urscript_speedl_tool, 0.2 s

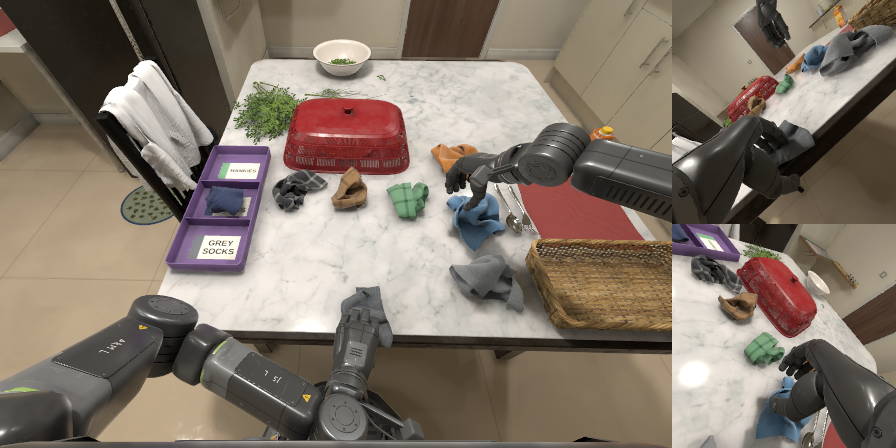R 271 484 436, 0 100 0, -34 0 94, 40, tips 15 20 124, 21 74 125, 4 74 125, -12 75 122, -28 77 109. L 59 630 172, 9 93 35, -24 36 -90, 48, tips 15 -16 125, 21 -79 125, 4 -79 125, -13 -79 122, -28 -81 109. Base. Head 0 52. Camera 644, 0 80 60, 100 0 0

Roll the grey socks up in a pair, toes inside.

speedl(in_tool([0.001, -0.001, -0.001, 0.00, 0.00, 0.00]), a=5) # right
rq_move(150) # right
set_thumb([0.000, 0.000, 0.000]) # right
set_index([0.000, 0.000, 0.000]) # right
set_middle([0.000, 0.000, 0.000]) # right
set_ring([0.000, 0.000, 0.000]) # right
set_little([0.000, 0.000, 0.000]) # right
speedl(in_tool([0.002, 0.004, 0.010, 0.27, -0.01, 0.00]), a=5) # left
rq_move(128) # left
set_thumb([0.000, 0.000, 0.000]) # left
set_index([0.000, 0.000, 0.000]) # left
set_middle([0.000, 0.000, 0.000]) # left
set_ring([0.000, 0.000, 0.000]) # left
set_little([0.000, 0.000, 0.000]) # left
set_base([0.000, 0.000, 0.00])
set_head([0.00, 0.00])
